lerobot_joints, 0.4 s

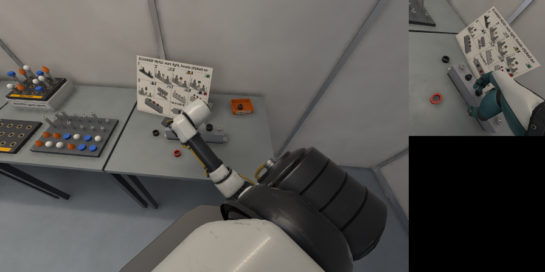R joints 6 10 115 -4 -87 22, 447 -312 965, 0 -1 -100, 93 -37 0, 44, tips 15 17 124, 24 76 126, 7 76 126, -10 41 64, -21 39 58. Torso joints 444. Base. Head -41 53. Camera 47 -53 1539, 45 -40 -80, -66 -75 0
{"j1.pos": 6.0, "j2.pos": 10.4, "j3.pos": 115.2, "j4.pos": -4.4, "j5.pos": -87.1, "j6.pos": 22.5, "grip.pos": 45, "thumb_x.pos": 15.2, "thumb_y.pos": 17.3, "thumb_z.pos": 124.5, "index_x.pos": 23.9, "index_y.pos": 76.1, "index_z.pos": 125.6, "middle_x.pos": 6.6, "middle_y.pos": 75.9, "middle_z.pos": 125.5, "ring_x.pos": -9.9, "ring_y.pos": 40.7, "ring_z.pos": 63.7, "little_x.pos": -21.3, "little_y.pos": 39.4, "little_z.pos": 57.7, "t1.pos": 444.3, "forward.pos": 0.0, "left.pos": 0.0, "turn_left.pos": 0.0, "pan.pos": -41.2, "tilt.pos": 52.8}

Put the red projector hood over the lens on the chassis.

{"j1.pos": 4.6, "j2.pos": 9.6, "j3.pos": 111.4, "j4.pos": 14.5, "j5.pos": -79.0, "j6.pos": -6.9, "grip.pos": 45, "thumb_x.pos": 15.2, "thumb_y.pos": 18.1, "thumb_z.pos": 124.5, "index_x.pos": 23.9, "index_y.pos": 76.0, "index_z.pos": 125.6, "middle_x.pos": 6.0, "middle_y.pos": 76.5, "middle_z.pos": 125.5, "ring_x.pos": -9.9, "ring_y.pos": 40.7, "ring_z.pos": 65.0, "little_x.pos": -21.3, "little_y.pos": 39.4, "little_z.pos": 59.7, "t1.pos": 444.3, "forward.pos": -0.2, "left.pos": 0.1, "turn_left.pos": 0.0, "pan.pos": -41.2, "tilt.pos": 52.7}
